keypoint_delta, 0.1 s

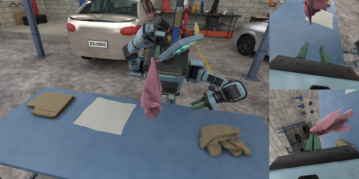R 118 283 800, -15 65 -75, 4 76 65, 3. L 354 562 766, -80 58 17, 20 -1 98, 39. Base. Camera 1588, 1 51 86, 100 -2 0

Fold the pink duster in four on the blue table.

R500500500500503503500496497 L499499506497500495501500494
